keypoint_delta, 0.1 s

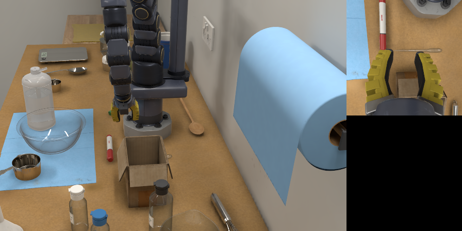R -115 593 1088, 1 89 45, 99 -6 10, 34. Camera 748, 2 48 88, 100 -3 0

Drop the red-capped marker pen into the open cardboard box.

R471545509499495507490497508
